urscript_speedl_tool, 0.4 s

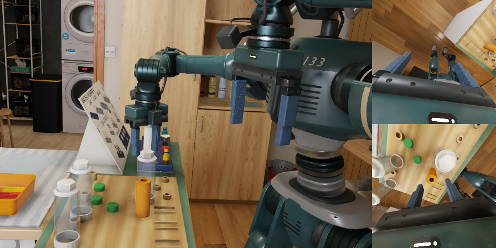R -87 322 941, 0 100 0, 72 0 69, 55. L 123 141 558, 0 100 0, -43 0 90, 110. Base. Camera 515, 2 25 97, 100 -7 0

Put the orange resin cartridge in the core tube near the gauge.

speedl(in_tool([-0.033, -0.027, 0.111, -0.01, -0.01, 0.00]), a=5) # right
rq_move(129) # right
speedl(in_tool([0.000, 0.000, 0.000, 0.00, 0.00, 0.00]), a=5) # left
rq_move(0) # left
set_base([0.000, 0.000, 0.000])
